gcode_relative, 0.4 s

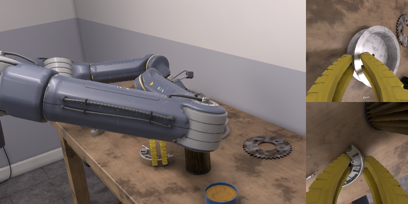R 437 -341 16, -16 -13 -98, -76 -61 21, 27. L 716 -301 36, 14 -55 -82, -35 -80 48, 14. Camera -330 -960 616, 72 58 -38, 59 -80 -10

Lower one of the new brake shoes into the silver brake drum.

T1 G91 G1 X1.7 Y0.5 Z12.8 A0.0 B0.0 C0.0 S16.5
T2 G91 G1 X0.0 Y0.0 Z0.0 A0.0 B0.0 C0.0 S0.0
